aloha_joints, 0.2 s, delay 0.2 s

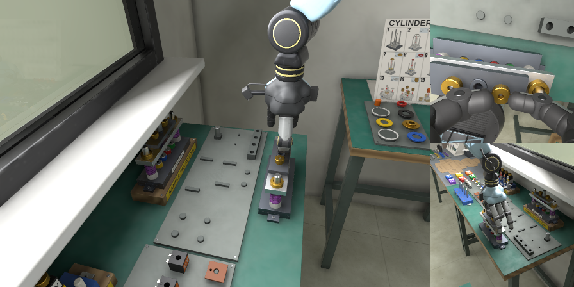R joints 7 44 1 102 -1 34 69, 727 -74 120, 0 1 -100, 26 -97 -1, 15, tips 0 -22 158, 30 96 176, 0 17 160, -30 96 175. Torso joints 569. Camera 611 511 561, 37 -71 -60, -90 -42 -7
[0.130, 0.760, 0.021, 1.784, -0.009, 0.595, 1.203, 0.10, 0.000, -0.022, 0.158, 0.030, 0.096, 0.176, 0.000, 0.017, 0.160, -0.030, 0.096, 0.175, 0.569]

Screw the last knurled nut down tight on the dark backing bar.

[-0.046, 0.772, -0.207, 1.783, 0.254, 0.609, 1.894, 0.00, 0.000, -0.012, 0.153, 0.030, 0.096, 0.176, 0.000, 0.003, 0.153, -0.030, 0.094, 0.176, 0.569]
